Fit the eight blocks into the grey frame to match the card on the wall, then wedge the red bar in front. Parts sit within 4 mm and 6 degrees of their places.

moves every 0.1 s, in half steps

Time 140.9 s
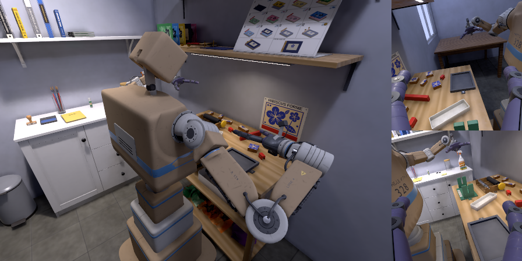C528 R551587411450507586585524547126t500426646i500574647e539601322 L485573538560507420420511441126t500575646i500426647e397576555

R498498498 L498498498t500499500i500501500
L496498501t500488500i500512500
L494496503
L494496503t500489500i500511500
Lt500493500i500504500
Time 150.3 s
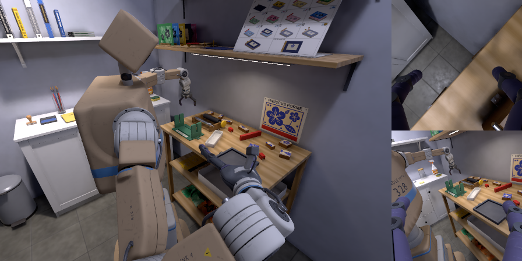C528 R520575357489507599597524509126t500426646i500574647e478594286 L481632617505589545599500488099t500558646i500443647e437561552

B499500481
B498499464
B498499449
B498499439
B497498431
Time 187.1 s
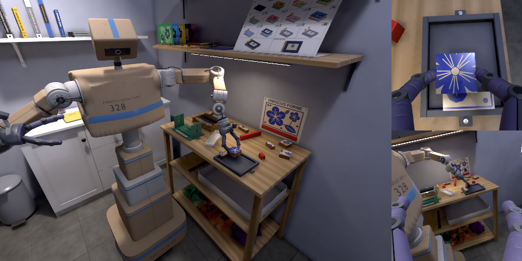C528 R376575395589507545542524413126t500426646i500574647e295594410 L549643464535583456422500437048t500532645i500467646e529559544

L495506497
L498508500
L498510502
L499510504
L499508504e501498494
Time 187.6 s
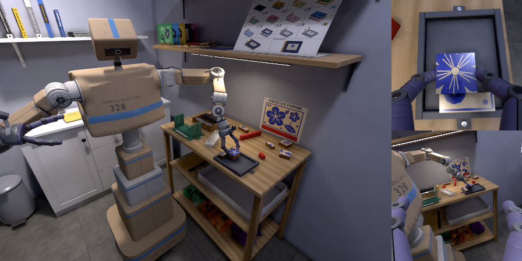C528 R376575395589507545542524413126t500426646i500574647e295594410 L548646463535583457422500437048t500532645i500467646e529560543

L497506505
L497506505
L497508505
L500508502
L500510502
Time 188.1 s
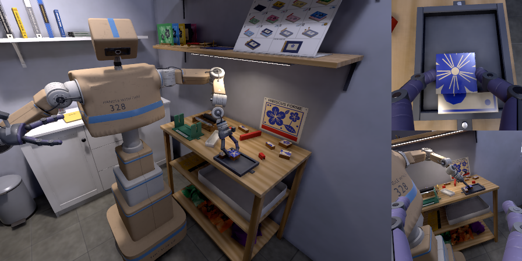C528 R376575395589507545542524413126t500426646i500574647e295594410 L548649464535583457422500437048t500532645i500467646e529561542

L498510502
L498508502
L498508502
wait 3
Lt500482495i500528491
Lt500501500i500501500
L498498502t500502500i500498500
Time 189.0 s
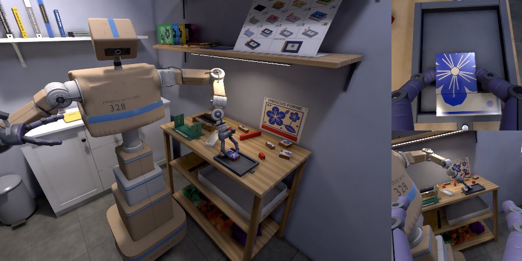C528 R376575395589507545542524413126t500426646i500574647e295594410 L548651464535583456422500437050t500532645i500466646e529562542

L498494502t500504500i500496500
L500476500500496500500t500510500i500491500
L500460500502490502500t500512500i500490500
L502458502503478504500t500508500i500493500
L507462505505468505500t500502500i500498500
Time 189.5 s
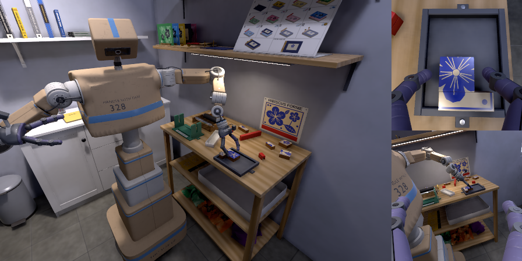C528 R376575395589507545542524413126t500426646i500574647e295594410 L548646464537584459425500433070t500544646i500457647e529559540

L515468505505462505500
L522474508505462505500
L525480512505462505500
L525484514505462505500
L527486513503462506500
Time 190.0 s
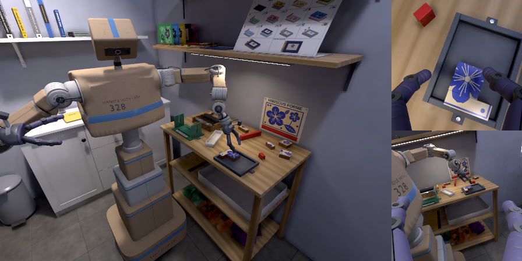C528 R376575395589507545542524413126t500426646i500574647e295594410 L554639466544587478455500411071t500544646i500456647e529555531

L529490513503462508500
L531492513503462508500
L529494513503464506500
L529496515501464506500
L530498517501462506500
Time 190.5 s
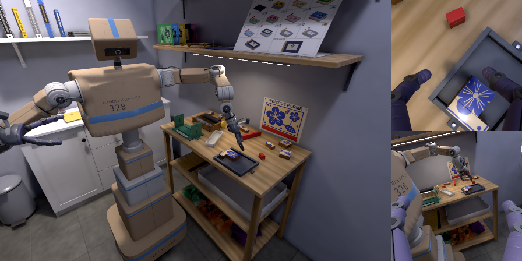C528 R376575395589507545542524413126t500426646i500574647e295594410 L562638470542590494487500401071t500544646i500456647e528554523

L528498519501464506500
L528498521499464508500
L525496524499462508500
L523496526499462506500
L519498527499464504500
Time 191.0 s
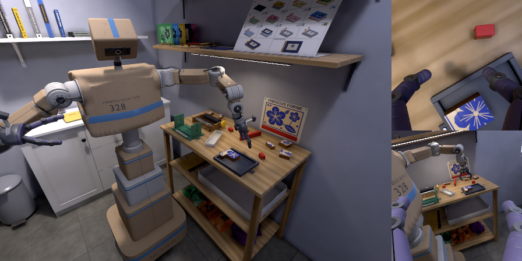C528 R376575395589507545542524413126t500426646i500574647e295594410 L569638475535593508522500402071t500544646i500456647e527555516

Re500498500 L518498529497464507500e494496477
L514498532497464507500e492488479
L514496532497464507500e492490477
L510496533497464505500
L510496535497462505500
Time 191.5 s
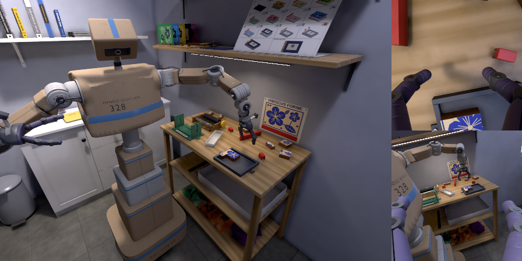C528 R376574395589507545542524413126t500426646i500574647e295594410 L573637483526595516553500415071t500544646i500456647e525553513

L507498537497462507500
L507498535495464505500
L505498536495464505500
L503498536495462505500e501502492
L501498536495464505500
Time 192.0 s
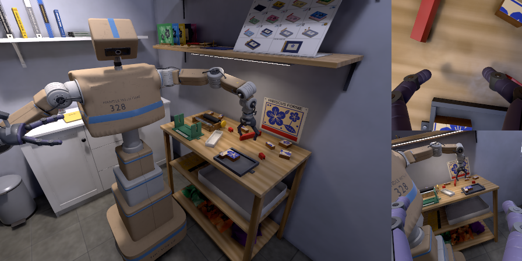C528 R376575395589507545542525413126t500426646i500574647e295594410 L575638492515597519578500438071t500544646i500456647e525555512

L501496538494464503500
L501496536492464503500
L499498537492462503500
L497498537494462503500
L497498537494464501500e506498523
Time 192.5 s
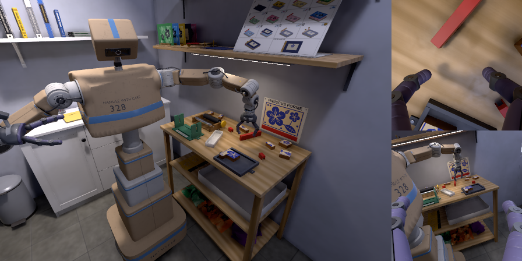C528 R376575395589507545542524413126t500426646i500574647e295595410 L575638501506598516595500468071t500544646i500456647e526556515

L496498531494470501500e507492525
L496498523496480501500e501494516
L496498513498490500500e501500506
hold
hold
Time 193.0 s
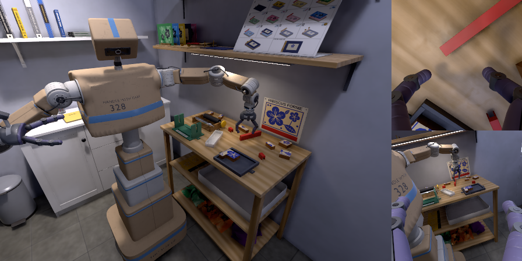C528 R376575395589507545542525413126t500426646i500574647e294594410 L575638506503599514599500484071t500544646i500456647e527555520

L496498503500500500500
hold
B503500500
B509500500
B516500500
B523500500
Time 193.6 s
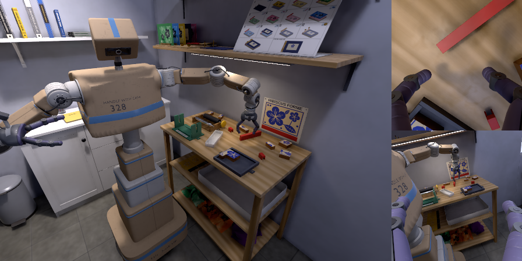C528 R377574394589507545542524413126t500426646i500574647e297594407 L576637504503599514599500484071t500544646i500456647e530555517

B529500500
B534500500
B539500500
B541499500
B544499500
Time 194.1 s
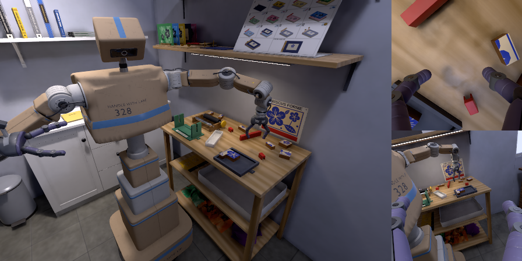C528 R388575380589507545542524413126t500426646i500574647e308594393 L587638490503599514599500484071t500544646i500456647e541555503

B546500500
B547500499
B547500499
B547500500
B544500500
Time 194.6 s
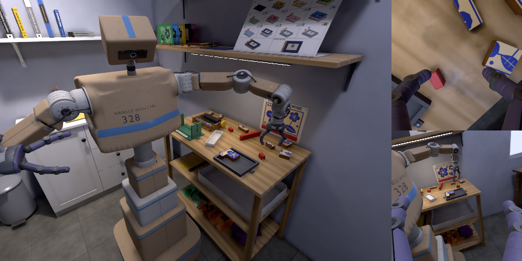C528 R403575361589507545542524412126t500426646i500574647e323594373 L602638471503599514599500484071t500544646i500456647e556555483

B540499500
B536499500
B531500500
B526500500
B519500500
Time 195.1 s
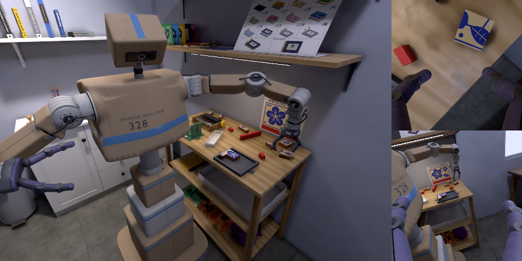C528 R416575344589507545542525413126t500426646i500574647e334594359 L615638454502599514599500484071t500544646i500456647e568555469

B513500500
hold
hold
hold
hold
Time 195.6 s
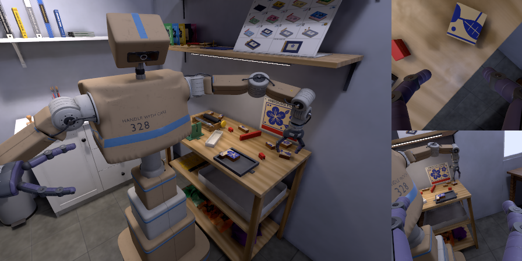C528 R417574342589507545542524413126t500426646i500574647e336594357 L617638452503599514599500484071t500544646i500456647e570555467

hold
hold
hold
hold
hold
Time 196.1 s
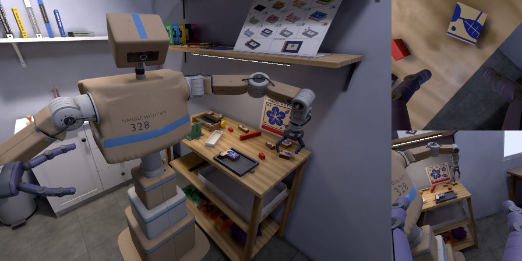C528 R418575342589507545542524413126t500426646i500574647e336594357 L617638452503599514599500484071t500544646i500456647e570555466

L501498506500494498500
L506498513499482496500
L510498523499468492500
L516500532498454488500
L522500543497440484500e505496528
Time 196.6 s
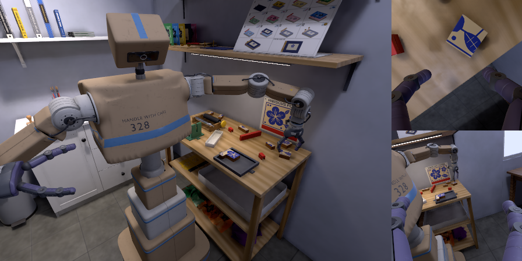C528 R417575342589507545542524413126t500426646i500574647e336594357 L620638457505599514599493511071t500544646i500456647e570556469

L527500550494430481500e503496536
L529500558492420479500e504500542
L532500563492412477500e503504538
L530502566490408477500e503504540
L529500568487402474500e499502549
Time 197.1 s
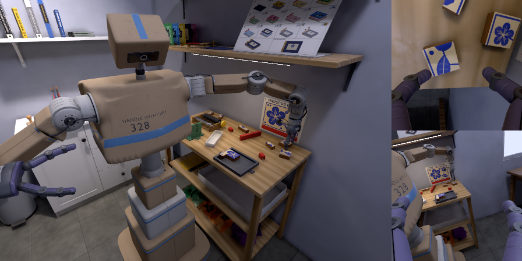C528 R418575342589507545542525413126t500426646i500574647e336594356 L628639471513598514567481572071t500544646i500456647e571555480

L525500571485400474500e497502549
L523500569485404474500e498502545
L520502565485410476500e499506539
L515502560484416479500e495506538
L512502553484426481500e496504535
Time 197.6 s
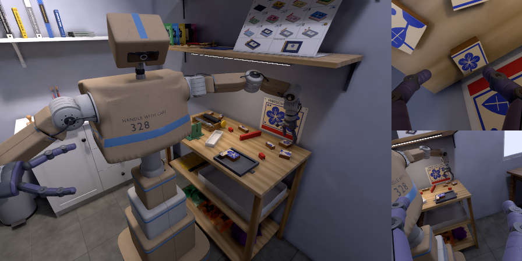C528 R418575342589507545542525413126t500426646i500574647e336594356 L635640489522596515479489597071t500544646i500456647e570556492

L509500547487436482500e496504531
L505500538489450486500e496504525
L503498526492464489500e497502517
L501498516495478493500
hold
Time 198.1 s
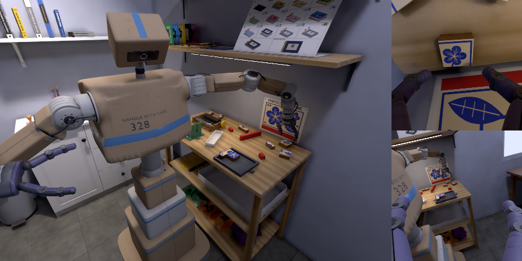C528 R418575342589507545542524413126t500426646i500574647e336594357 L637640497526595516446500584071t500544646i500456647e569557499

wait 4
L496496499
hold
hold
L498496500
hold
L498498500t500498500i500503500
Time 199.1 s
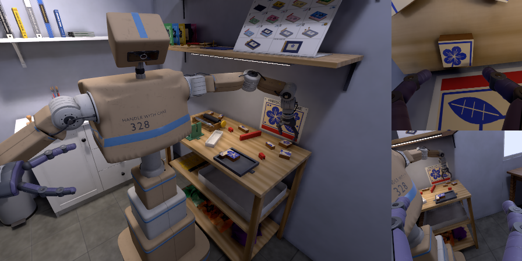C528 R418574342589507545542524413126t500426646i500574647e336594357 L636640497526595516446500584071t500544646i500456647e569557499

L498512500500498500500t500493500i500510499
L498528500t500498500i500503500
L498536500500498500500
L498536500500498500500
L498530500i500498500
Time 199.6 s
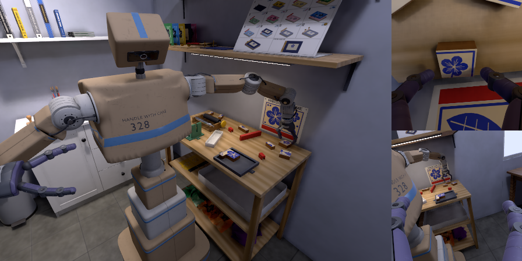C528 R418574342589507545542524412126t500426646i500574647e336594357 L636648496525595517444500583065t500541646i500460646e570561496

L496524501
L496514503
hold
hold
hold
Lt500495500i500505500
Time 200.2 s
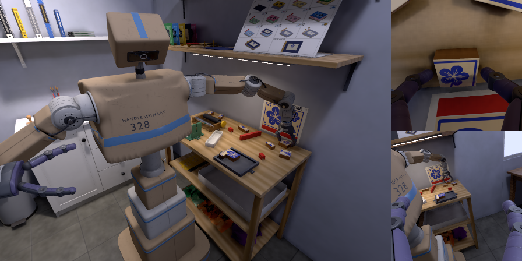C528 R418574342589507545542524413126t500426646i500574647e336594357 L636652496525595517444500583066t500541646i500459646e570563495

hold
Lt500495500i500505500
Lt500495500i500505500
Lt500495500i500505500
Li500505500
Lt500496500i500508499
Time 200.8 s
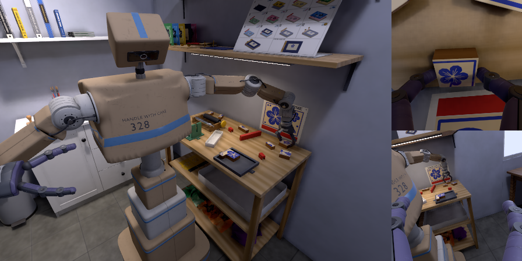C528 R418574342589507545542524413126t500426646i500574647e336594357 L636652496525595517444500583052t500534646i500466647e570563495

Lt500482496i500527493
Lt500470490i500544482
Lt500465486i500548477
L498486500t500464485i500549475
L498460500
L498434500t500465486
L496416501i500550475
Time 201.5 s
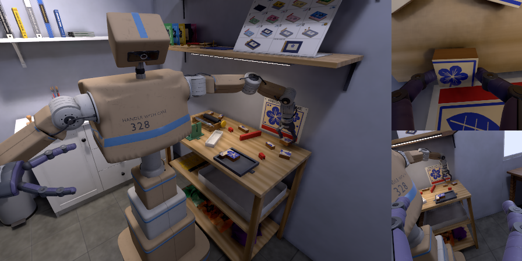C528 R418574342589507545542524413126t500426646i500574647e336594357 L636645496526595517444500583048t500532645i500467646e570559497

L496414501
L498422500
L498444500
L498472498
hold
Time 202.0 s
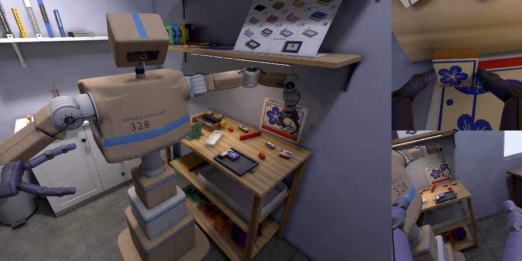C528 R418575342589507545542524413126t500426646i500574647e336594357 L636629496525595517444500583048t500532645i500467646e569552499

hold
hold
L496496503
hold
L496496501
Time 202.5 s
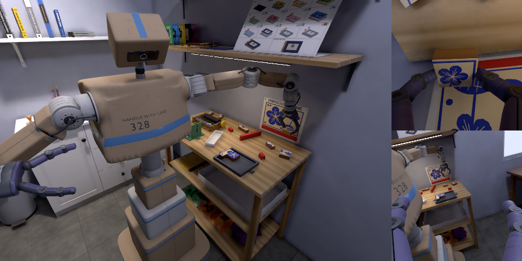C528 R418574342589507545542524413126t500426646i500574647e336594357 L636629496525595517444500583048t500532645i500467646e569552499

L495498495500504500500
L492500489500512500500
L489502484500520500500
L485502476500528500500
L480504469500538500500
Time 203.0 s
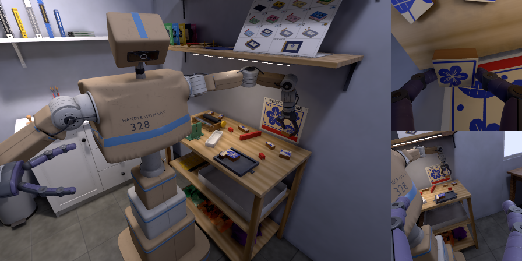C528 R418574342589507545542524413126t500426646i500574647e336594357 L634630492528595513460499591048t500532645i500467646e568553503

L470506459498550500500
L460508446498564500500
L447508432498586500500
L433506421498606500500
L420504419498616500500
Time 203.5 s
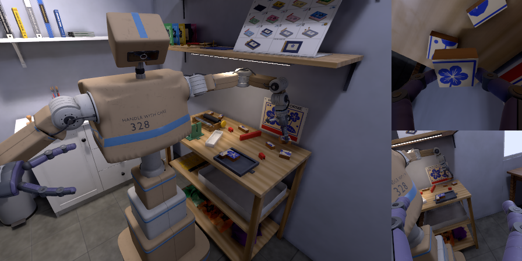C528 R418574342589507545542524413126t500426646i500574647e336594357 L621632474529595490532500595048t500532645i500467646e563556515

L413500423498620500500
L408496431500620500500
L403492438500620502500
L405488448498614502500
L402488455498612502500
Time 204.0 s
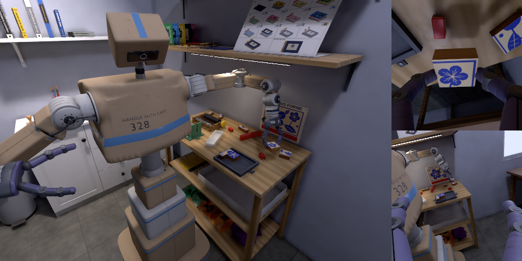C528 R418575342589507545542524413126t500426646i500574647e336594357 L596631457506595470598499518048t500532645i500467646e560558520

L404486463498610502500
L407484472500602502500
L416484483500592502500
L423486490500584502500
L436488494500570502500
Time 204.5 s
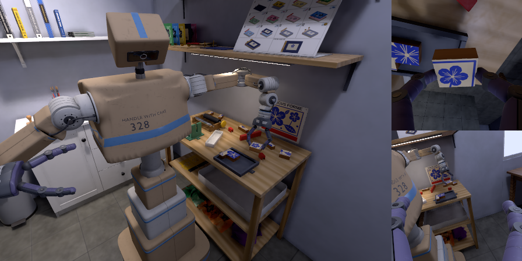C528 R418575342589507545542524413126t500426646i500574647e336594357 L574628451482595476578499438048t500532645i500467646e563556516

Re500502500 L451490497500552502500e511484480
L467492500500536502500
L484494501500516502500
L494496503500504502500
L498498502
